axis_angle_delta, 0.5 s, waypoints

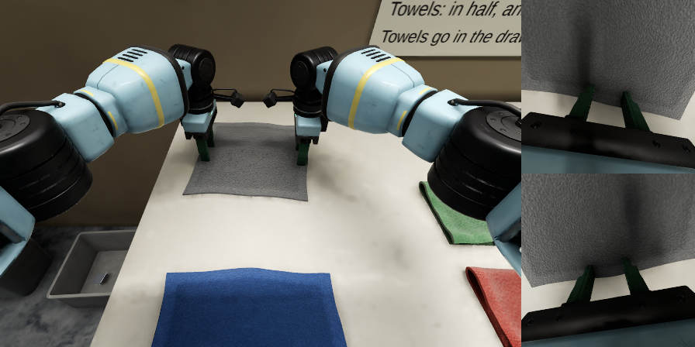R 682 -100 816, 0 1 -100, 100 -6 0, 45. L 697 134 816, 0 0 -100, -100 8 0, 44. Base. Head 0 46. Camera 222 0 1218, 70 0 -72, 0 -100 0

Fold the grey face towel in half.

right position: 0.0 -0.1 -0.4; gripper: 3.8
left position: 0.1 0.0 -0.3; rotation: -0.03 1.00 0.02 0.4; gripper: 3.9
base: 0.0 0.0 0.0
